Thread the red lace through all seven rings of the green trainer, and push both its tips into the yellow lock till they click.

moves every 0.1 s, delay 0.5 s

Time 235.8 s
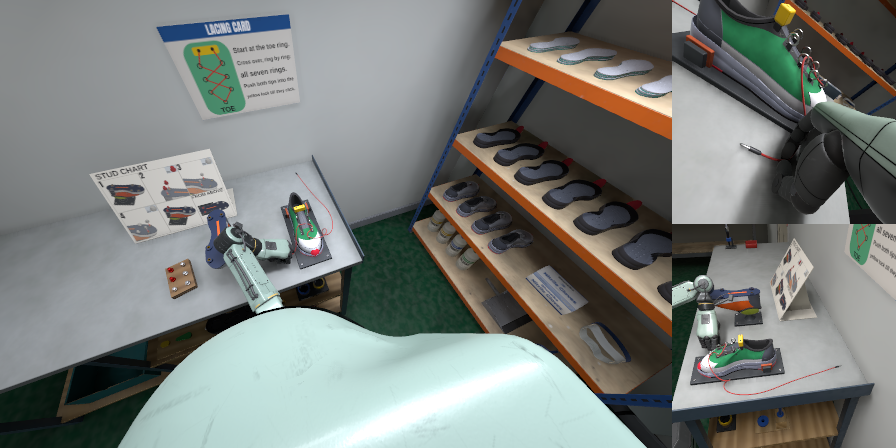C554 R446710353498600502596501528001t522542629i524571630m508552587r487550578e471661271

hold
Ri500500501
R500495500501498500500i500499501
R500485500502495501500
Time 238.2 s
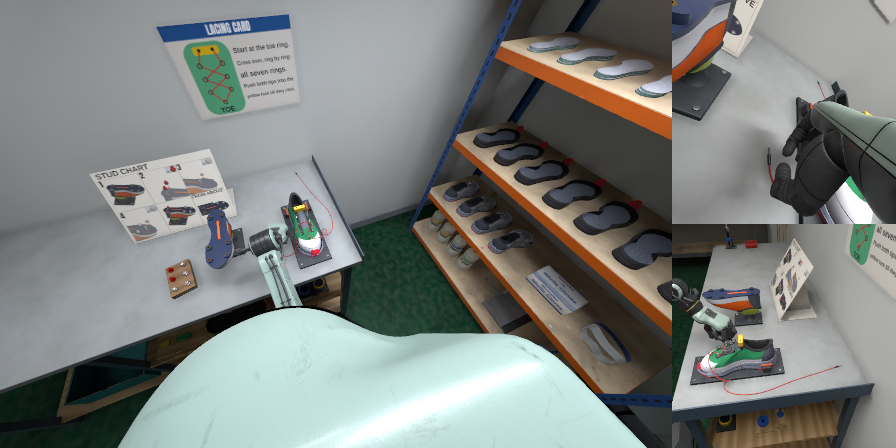C554 R443699361501600499483501598003t522540629i524573630m508552589r487548580e487667257

R497500504499474501500
R498500505499474501500
R498500505500475500500
R498500504500475500500
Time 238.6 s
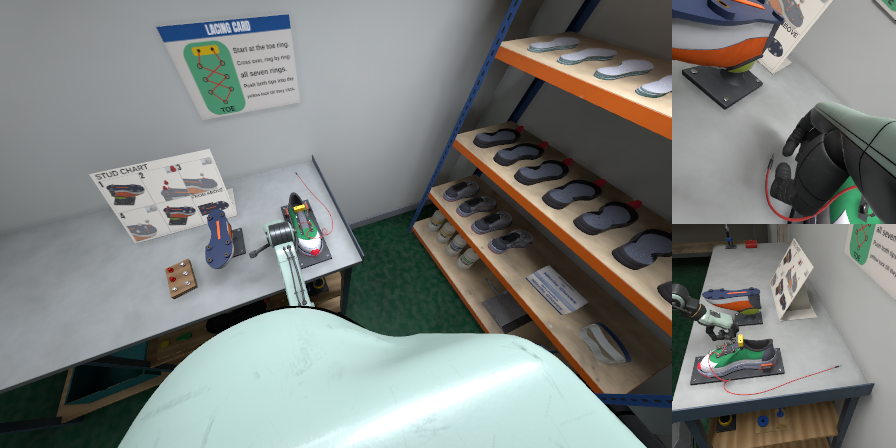C554 R442699363501600500446500584003t522540629i524573630m508552589r487548580e488666262

R497499504499474500500
R497499504499474500500
R497498504500474501500
R498498504500474501500
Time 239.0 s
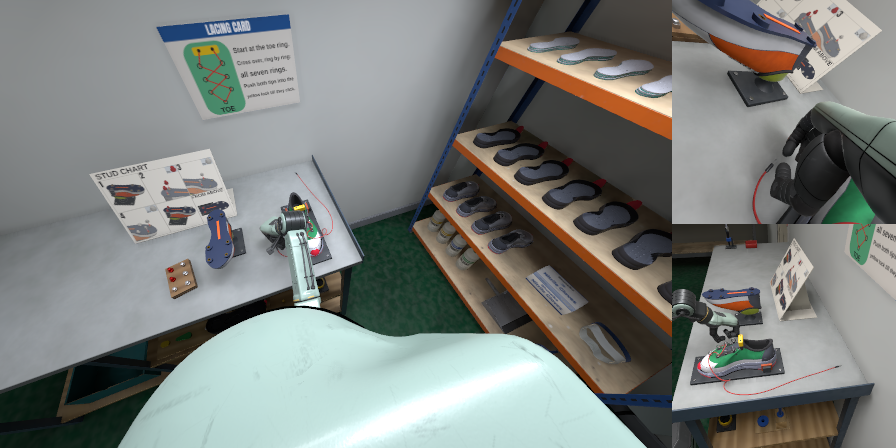C554 R441700365500600500417500556003t522540629i524573630m508552589r487548580e488664271

R498498504499474500500
R497498504499475500500
R497498504500475500500
R497498503500476500500
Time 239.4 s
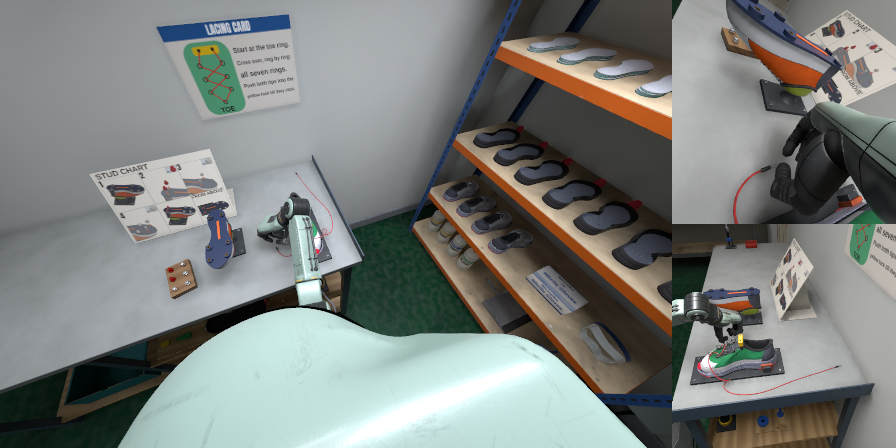C554 R440699366500600500402500519003t522540629i524573630m508552589r487548580e487659283

R497498502500480500500
R498498502500485500500
R499499501500491499500
hold
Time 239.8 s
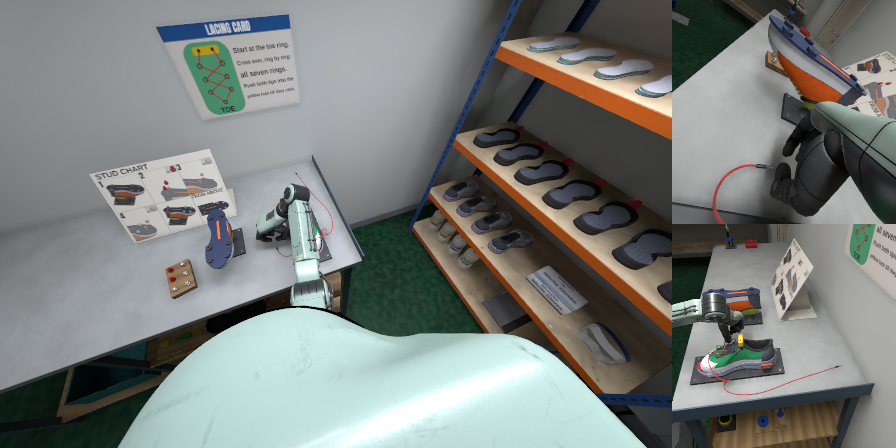C554 R439698368500600500402500480003t522540629i524573630m508552589r487548580e484651296

hold
R500500500500500500500
hold
hold
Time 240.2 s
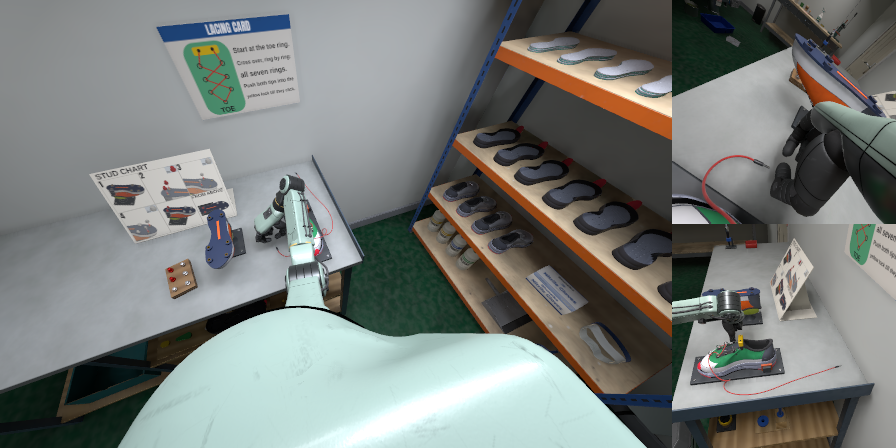C554 R438698369500600500410500457003t522540629i524573630m508552589r487548580e481645303

R504507494500498500500
R507515487500495500500
R508521485500494500500
R507523486500495500500
R505520491
R502515496500499500500
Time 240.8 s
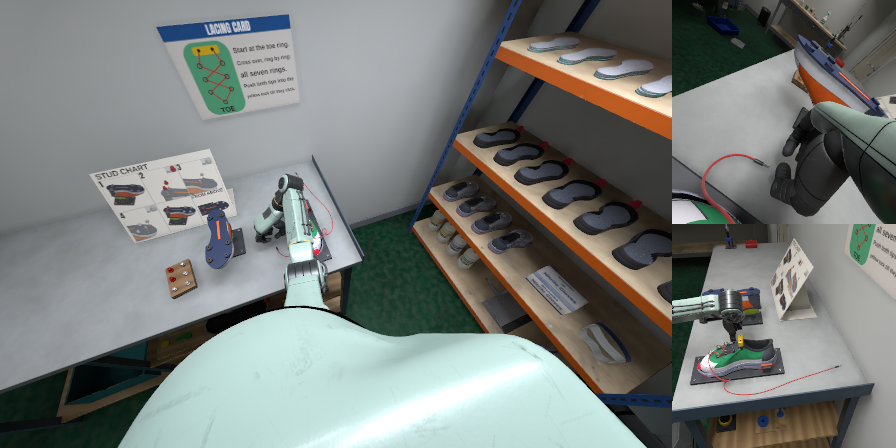C554 R438698369500600500410500456003t522540629i524573630m508552589r487548580e481645303

hold
R500502499
Rt500501499
Rt500503499i500498500m500500498r500500498
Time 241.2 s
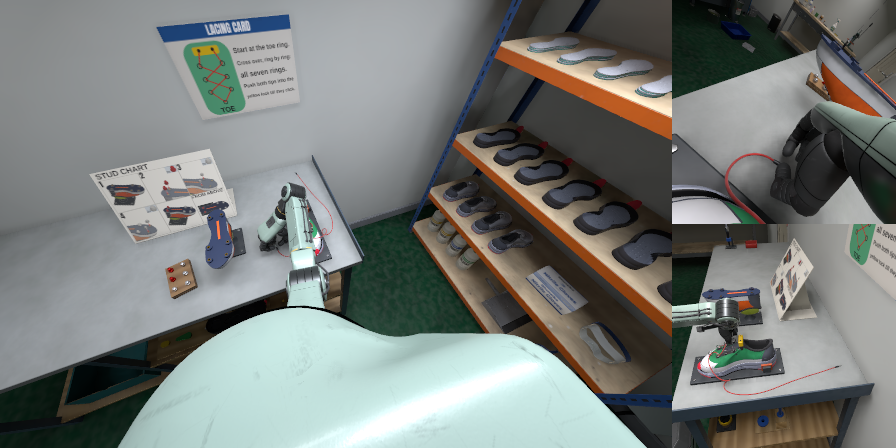C554 R441708362500600500414500449003t522540629i524573630m508552589r487548580e483649299

Rt501506497i501494498m500500496r500500496
R501502500t502512495i502489495
Rt502518491i503483491m500500496r500500496
Rt502516493i503486493m500500496r500500497
Rt501511495i501490495m500500496r500500497
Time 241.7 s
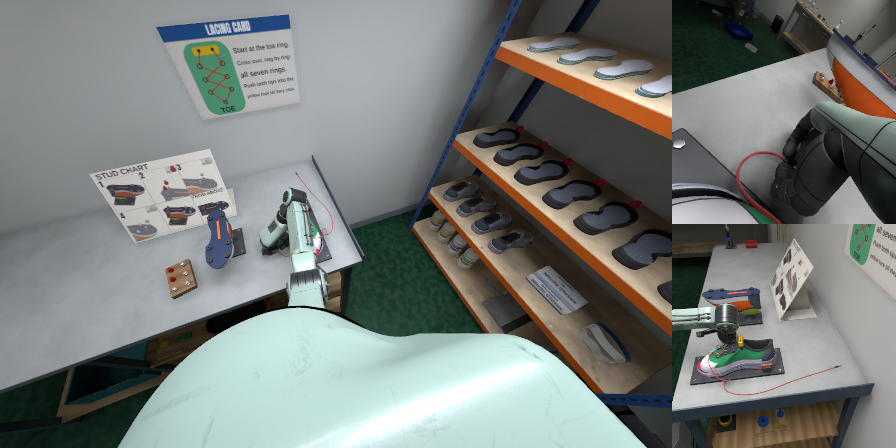C554 R441710362500600500414500449002t522541628i524572629m508552589r487548580e483649299

Rt500508497i500492497m500500496r500501497
Rt501506498i501494498m500500496r500501497
Rt500503499i500496499m500501497
Rt500501500i500499500m500501500r500501499
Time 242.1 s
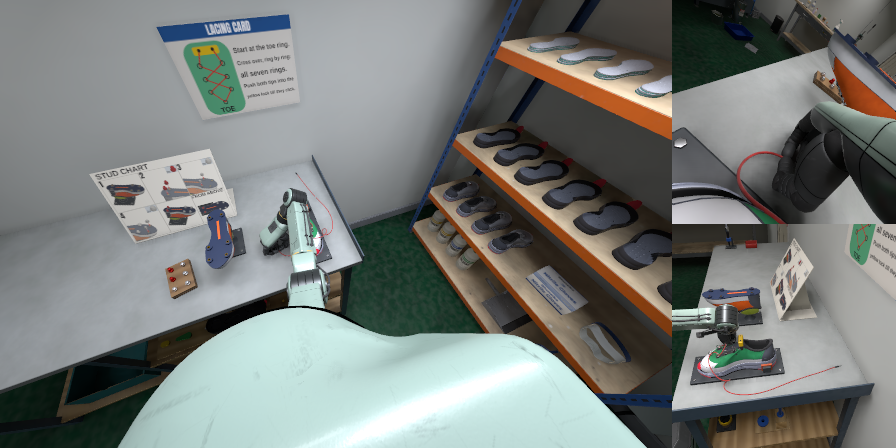C554 R442710362500600500414500449000t524549625i527565627m508552584r487548575e483649298

Rt500501500i500499500m500500503r500501502
Rm500500504r500500503
Rm500500504r500499503
Rm500500503r500499503
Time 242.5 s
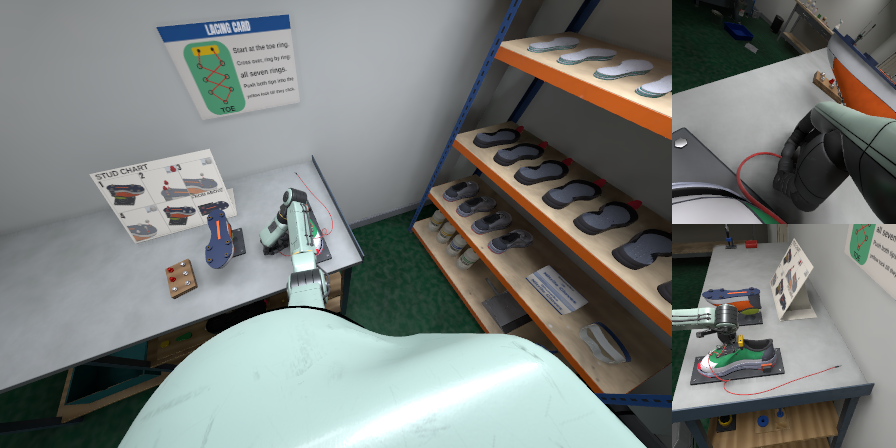C554 R442710362500600500414500449000t523549627i525565629m508552579r487549571e483649299

Rm500500503
hold
Rr500500501
hold
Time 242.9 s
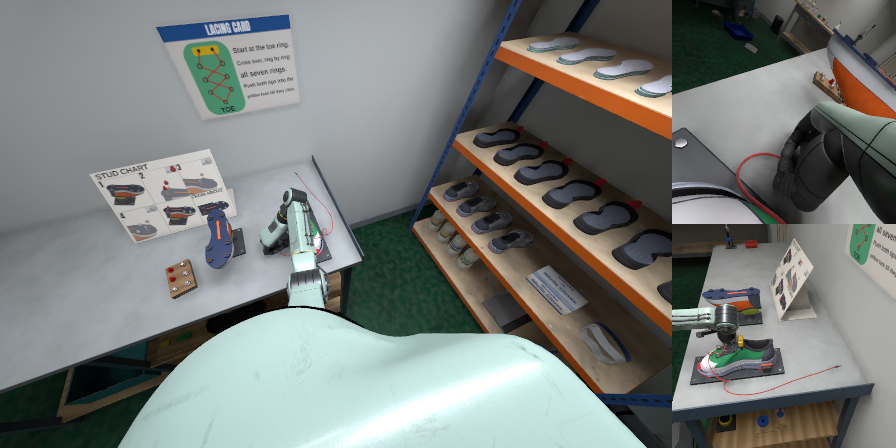C554 R442710362500600500414500449000t523548627i525565629m508553581r487550573e483649299

hold
hold
hold
hold
R499491500
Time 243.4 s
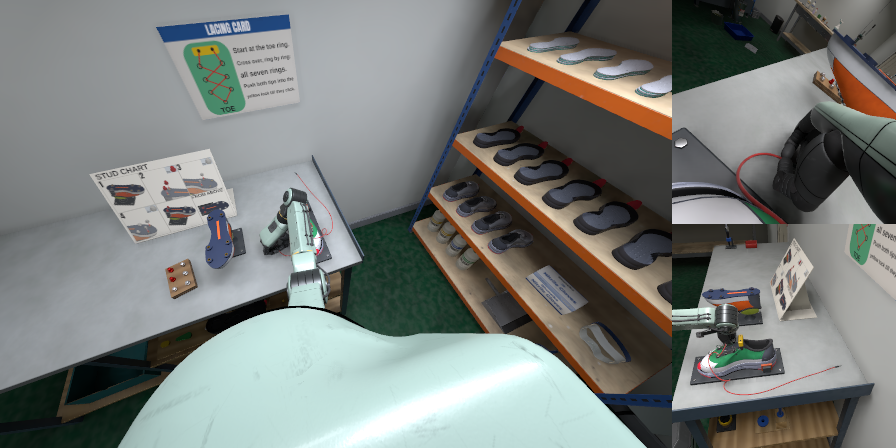C554 R442710362500600500414500449000t523548627i525565629m508553585r487549575e483649299

R498481500
R498477500500499500500
R498480499500499500500
R499488500
hold
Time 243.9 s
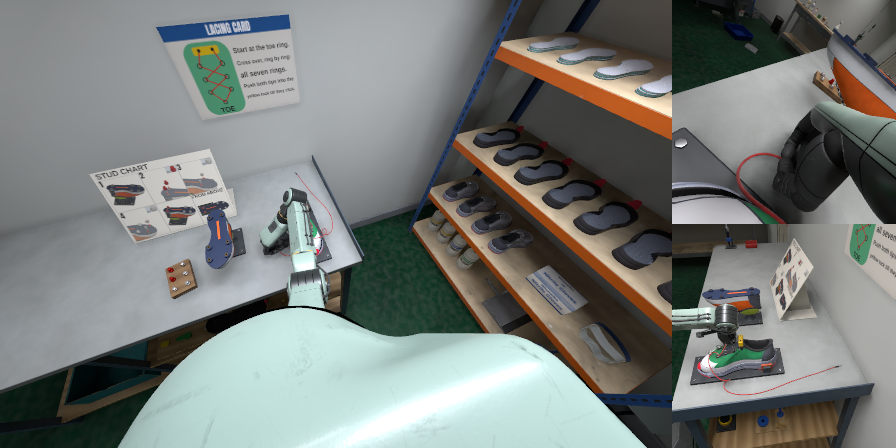C554 R442710362500600499414500449000t523548627i525565629m508553585r487549576e483649298

hold
Rm500500499r500500499
R500499500
R501493498500503502500
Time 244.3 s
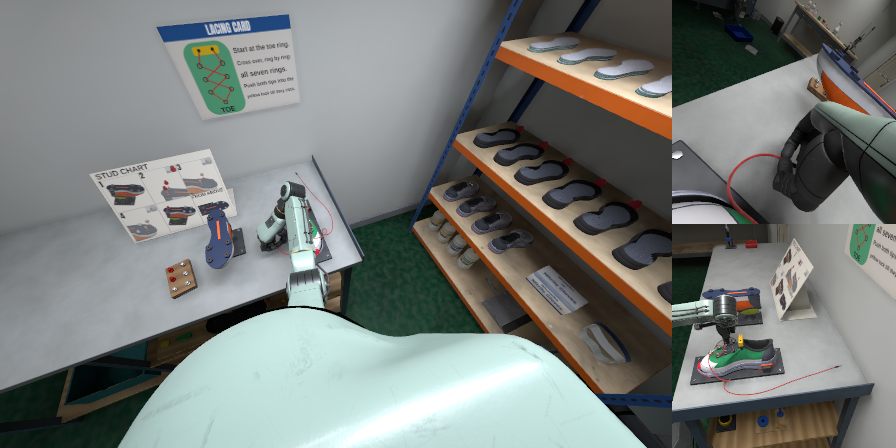C554 R441700362500600500415500448000t523548627i525565629m508553585r487549576e482649299

R502486496499508505500
R504478494498513508500
R506470492498517510500
R507466492497520512500
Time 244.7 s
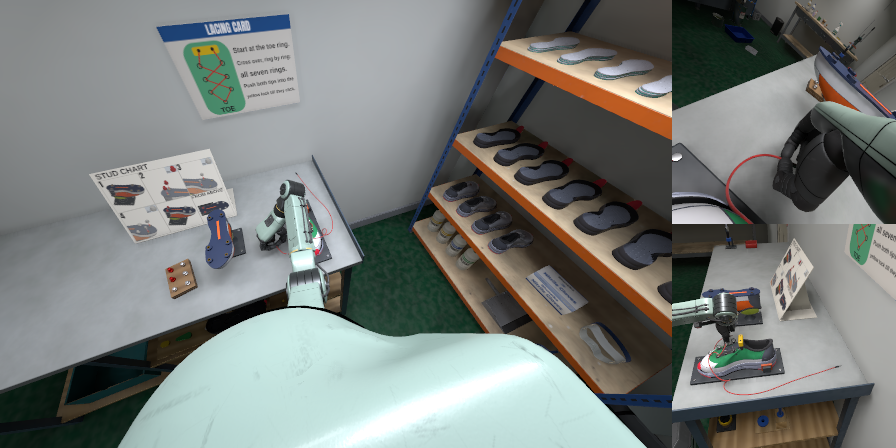C554 R441700362500600500415500448000t523548627i525565629m508553584r487549575e482649299

R508467493497522513500
R509472497496523514500m500500501
R511478501496523515500r500500501
R513484506497523515500
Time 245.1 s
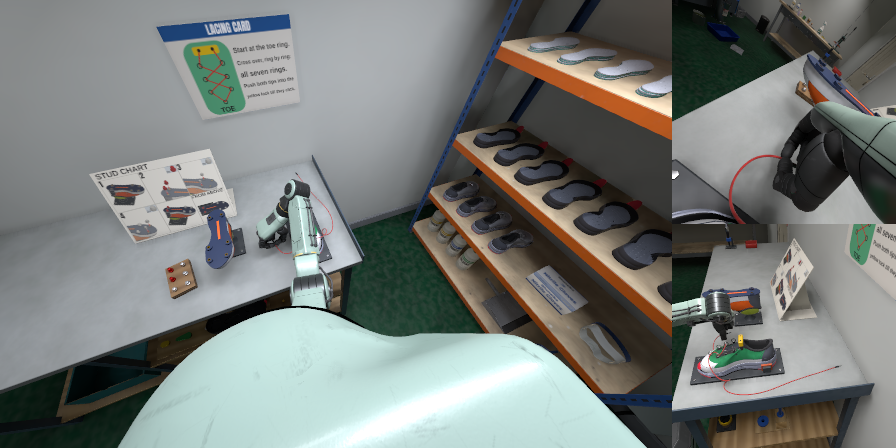C554 R442693360491600499408492461000t523548627i525565629m508553584r487549575e487654292

R514489508497523514500
R514491509497523514500
R513492510497523514500
R513493510497523514500
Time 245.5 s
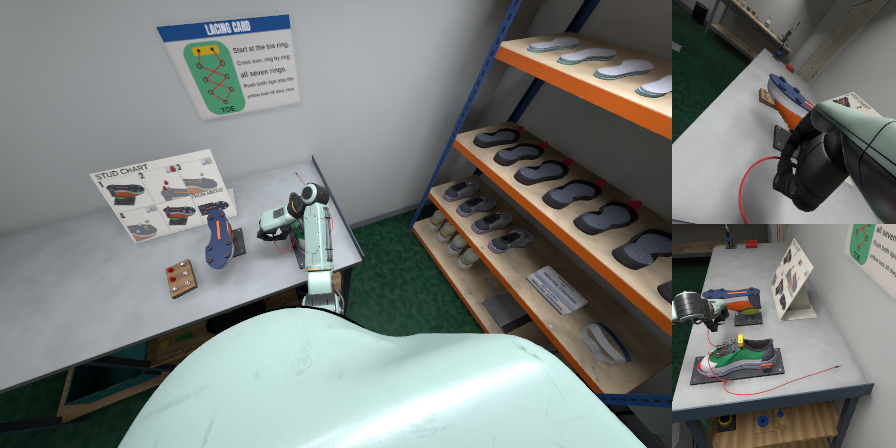C554 R445679358472596501404472494000t523548627i525565629m508553584r487549575e494660282

R513493510497523514500
R513497513498523514500
R513501516498524514500
R513505519497524514500
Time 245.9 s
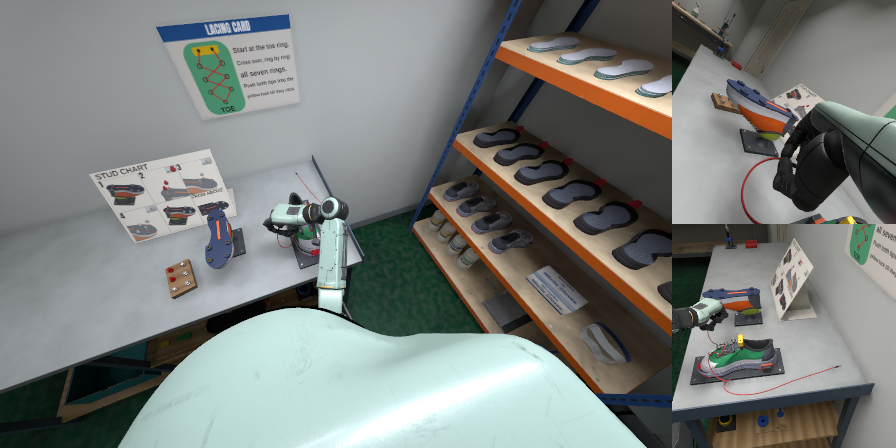C554 R450673362454588510416453528000t523548627i525565629m508553585r487549576e498664270

R513507521497523513500
R513508520498522512500
R511507517499520511500
R509508514499516509500
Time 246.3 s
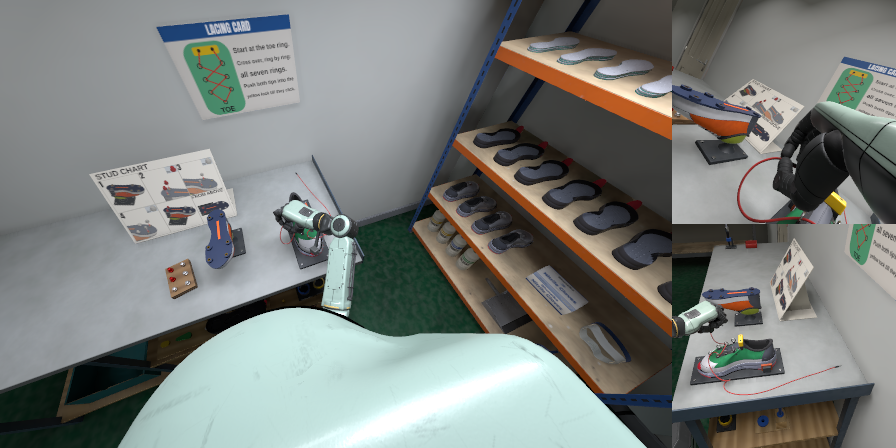C554 R455670368442578524442440555000t523548627i525565629m508553585r487549576e497667258

R509510511499512506500
R507512508499507503500
R505511505500503501500
R503507502
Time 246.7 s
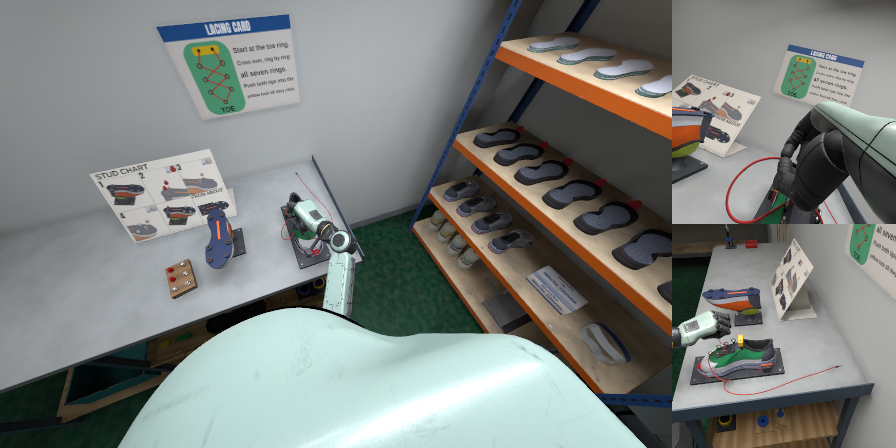C554 R460672377439568541476435572000t523548627i525565629m508553585r487549576e496669250

R502503500
Rr500500499
Rm500500499
hold
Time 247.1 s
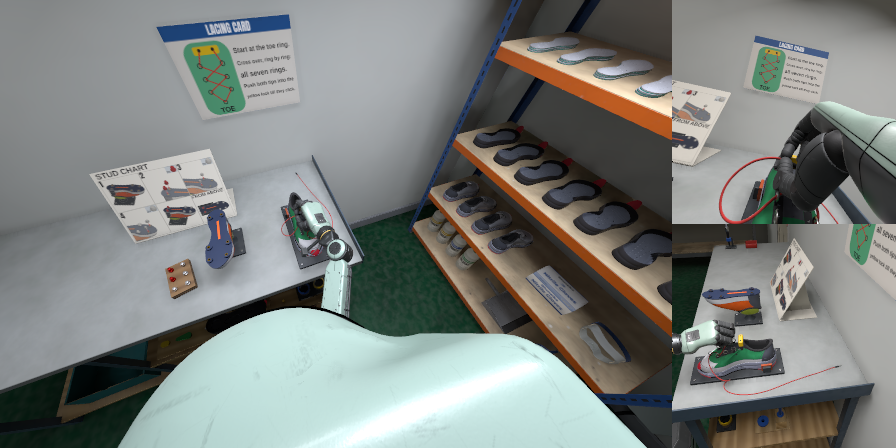C554 R464676382440563548492435575000t523548627i525565629m508553585r487549576e496669249

hold
R500500501499499503500
R501499502497498507500
R502499502496497510500
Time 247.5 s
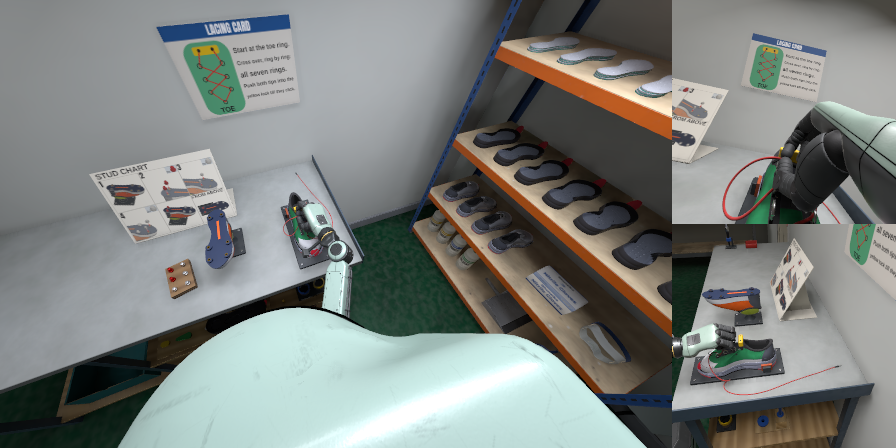C554 R465678382440563549492434575000t523548627i525565629m508553585r487549575e496669248

R502500502496496511500
R502501502497497508500
R502501502499498503500
R502501501
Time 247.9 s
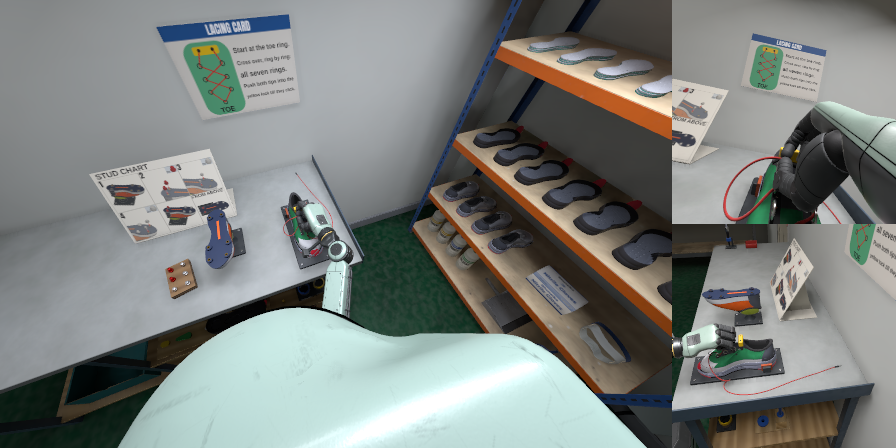C554 R464678382438562548493435576000t523548627i525565629m508553584r487549575e496669250

R503502502501500498500
R504502502501500497500
R504502502501500498500
R503502502501500499500
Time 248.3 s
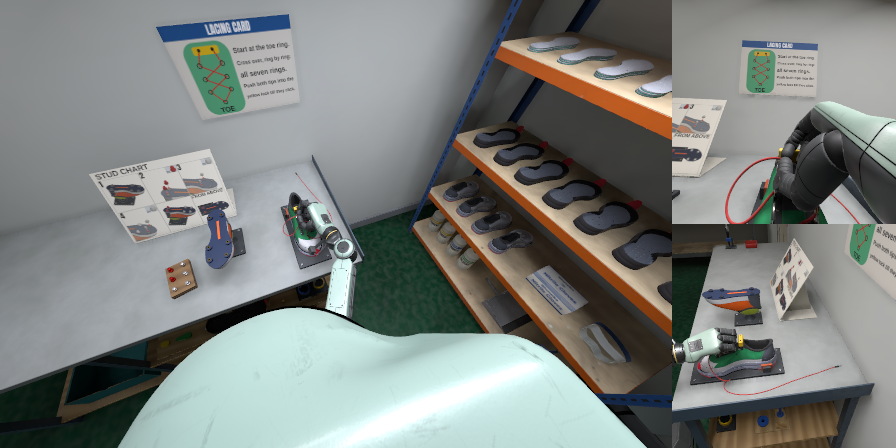C554 R465677383428555542498438579000t523548627i525565629m508553584r487549575e497668253

R503502502501500499500
R503502502
R502502502
R502501502
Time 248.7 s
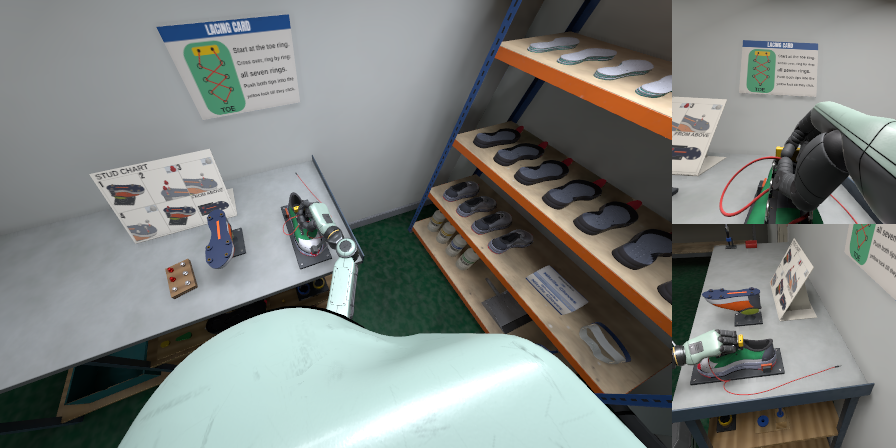C554 R466678384429557542496437578000t523548627i525565629m508553584r487549575e498668254

R503501501
R503501501i500498500
R502501502
R502501502
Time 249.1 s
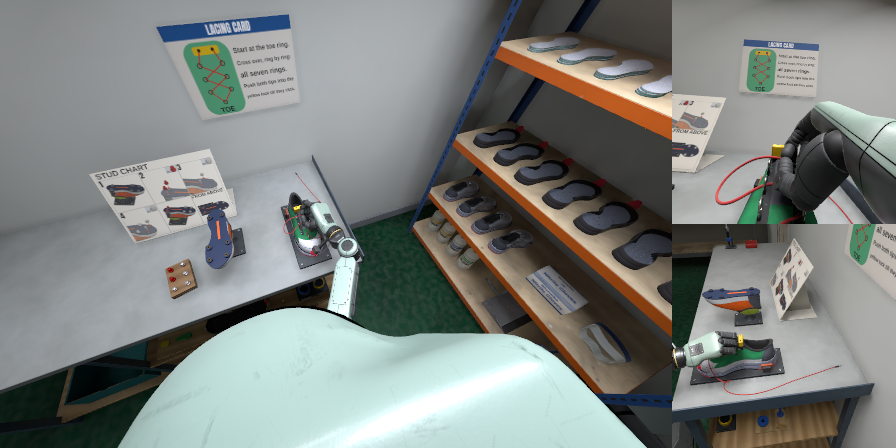C554 R468679385429557543496437577000t523548627i525565629m508553584r487549575e498668255

hold
Rt499503499
Rm500500501
Rr500500501
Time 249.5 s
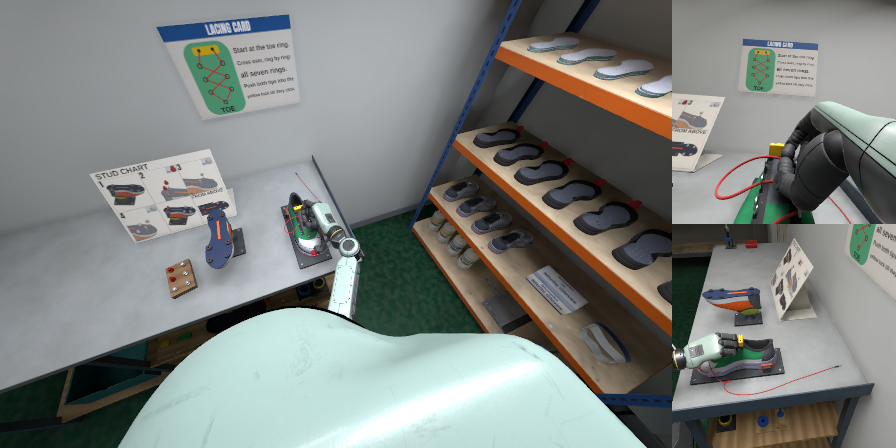C554 R469680385430557543496436577000t523548627i525565630m508553584r487549575e498668256

R500501501i500498499
R498500500
R497499499
R498499498
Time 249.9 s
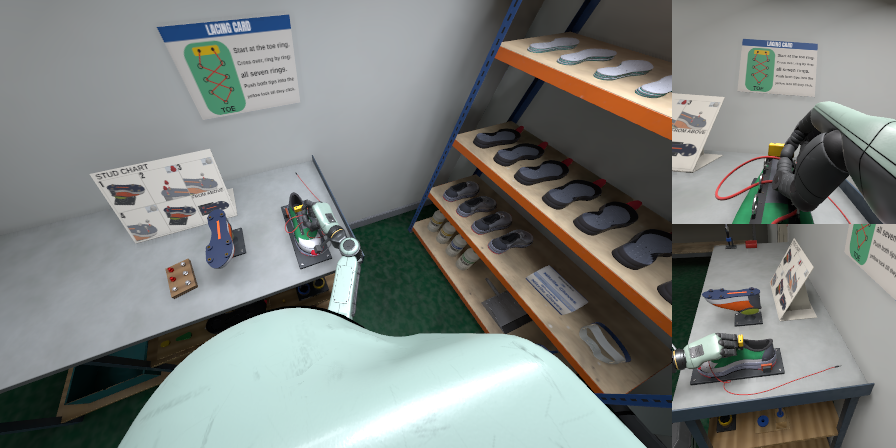C554 R469680386430557543496436577000t523548628i525565630m508553584r487549575e498668256

R500500498
R501502499
R502502501r500500499
R503501502m500500499
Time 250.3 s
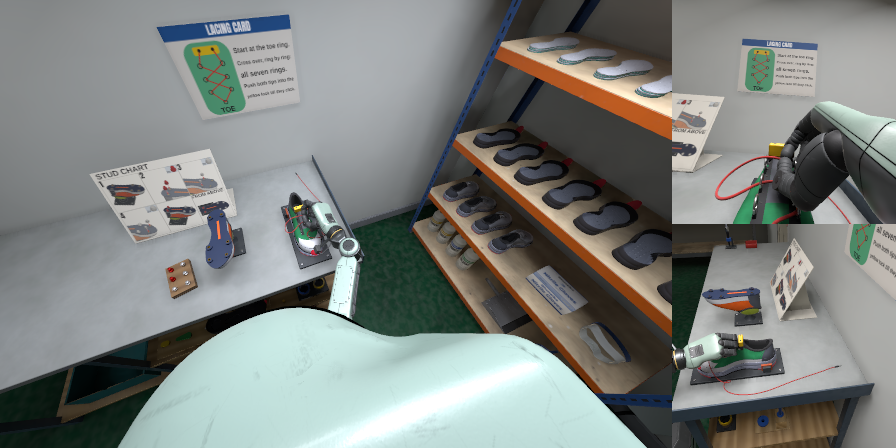C554 R468679385430557543496437577000t523548628i525565630m508552585r487549576e498668255

R504502502
hold
hold
R501501501m500500501
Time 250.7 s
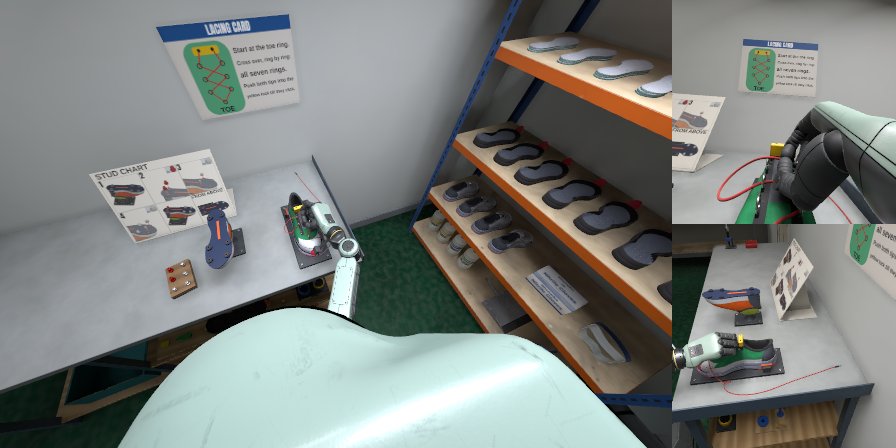C554 R468680385430557543496437577000t523548628i525565630m508552585r487549576e498668255

R499500499r500500501
R497499498
R496498499
R497498501
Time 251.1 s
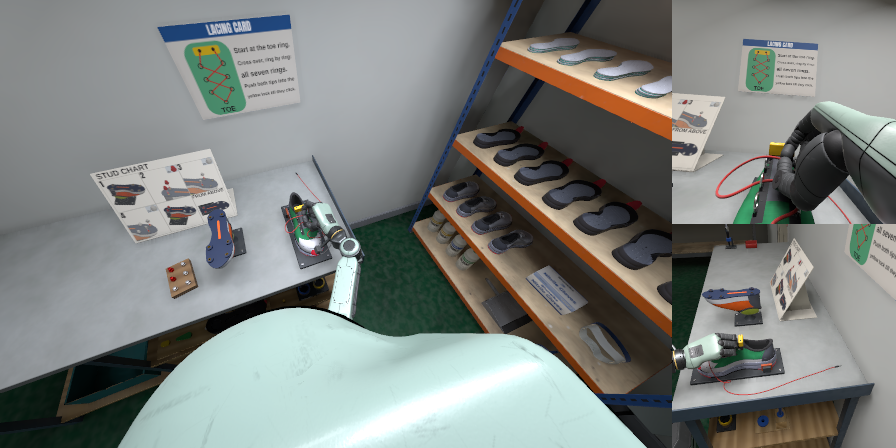C554 R469680385430557543496437577000t524548628i525565630m509553584r487549575e498668255

R498498503
R500499503r500500499
R502500502m499500499
R502501502
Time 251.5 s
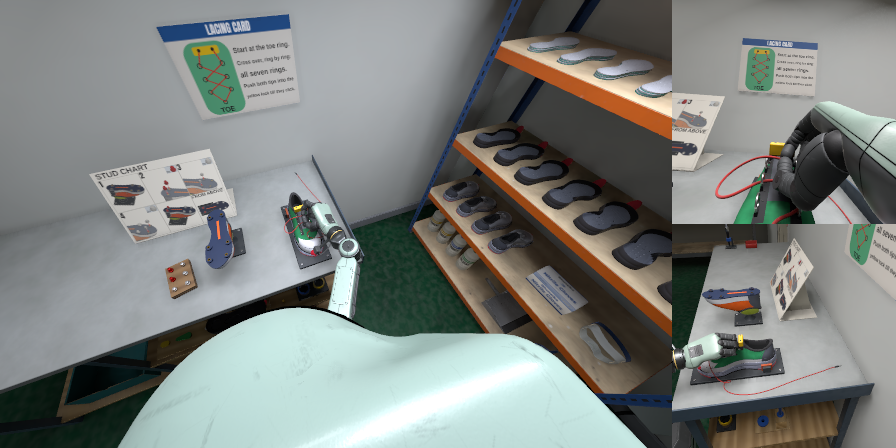C554 R468680384430557543496437577000t523548628i525565630m509552585r487549576e498668254

R502502502
R502502502
Rm500500501
Rr500500501
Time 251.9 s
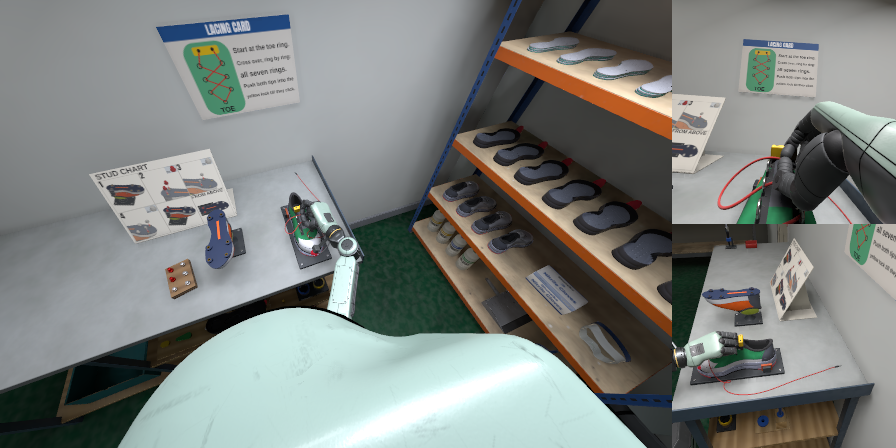C554 R468679385430557543496436577000t523548628i525565630m509552585r487549575e498668256

hold
R501501502499499500500
R501501501500494500500m500500501
R501501499501489501500
